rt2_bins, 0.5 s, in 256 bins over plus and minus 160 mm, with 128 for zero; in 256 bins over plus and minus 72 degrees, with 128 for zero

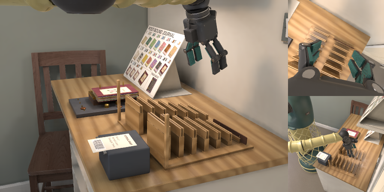R 862 -71 243, 29 20 -94, 41 -91 -7, 90. Base. Camera 505 -993 463, 17 93 -31, 98 -18 0

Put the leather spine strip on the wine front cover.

0 175 115 90 122 109 76 50 128 128 128
